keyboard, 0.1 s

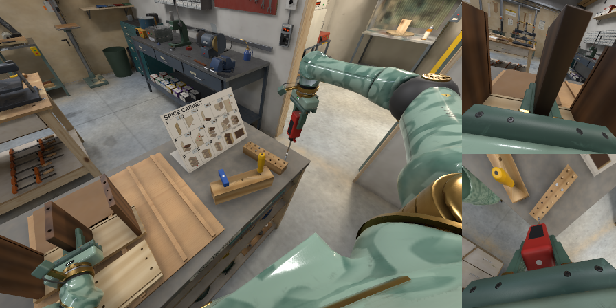R 261 407 582, 2 100 1, -18 0 98, 42. L -472 550 202, -62 12 78, 78 0 62, 16. Base. Head -30 45. Camera 1553, 0 71 71, 100 0 0

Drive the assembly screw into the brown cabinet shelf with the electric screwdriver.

R> x40 L> d4 r16 w2 k3 j3 x15
